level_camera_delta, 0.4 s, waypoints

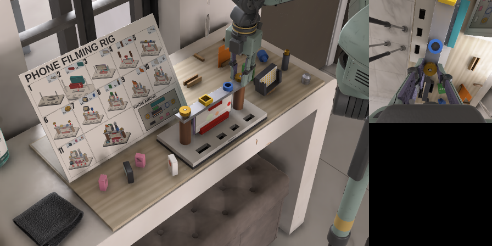R 153 890 1163, 0 100 -1, -82 0 57, 28. Base. Camera 1039, 0 68 74, 100 0 0

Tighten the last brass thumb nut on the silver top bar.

R500500500500513500491 B500500500
